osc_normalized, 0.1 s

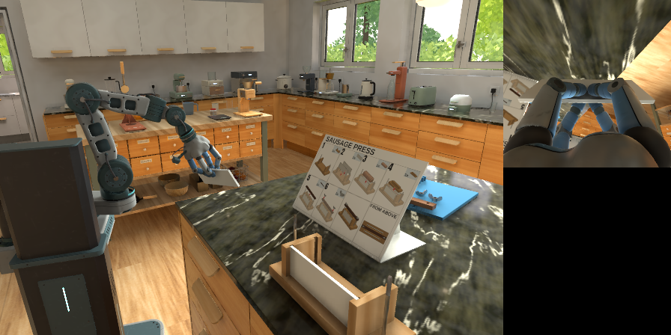R 61 -499 131, 6 -47 -88, 97 -18 16, 10, tips 0 -15 155, 15 0 156, 0 14 155, -14 0 155. Base. Camera -1169 -356 553, 92 -23 -32, -25 -97 -3

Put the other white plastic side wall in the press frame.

[0.000, 0.000, 0.000, 0.000, 0.000, 0.000, 1.00, 0.000, 0.000, 0.000, 0.000, 0.000, 0.000, 0.000, 0.000, 0.000, 0.000, 0.000, 0.000, -0.176, -0.004, 0.088]
